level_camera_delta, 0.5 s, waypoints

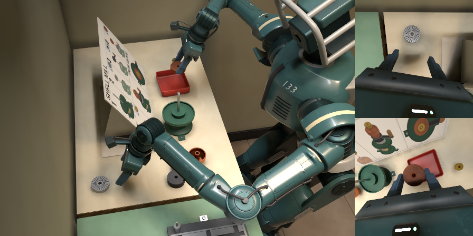R 10 941 1128, -44 89 -5, -10 1 100, 54. L -160 1001 711, -44 90 4, 8 -1 100, 76. Base. Camera 1894, 0 73 68, 100 0 0

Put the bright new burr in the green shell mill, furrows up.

R501553540500510500487 L438512496500473503500 B500500500
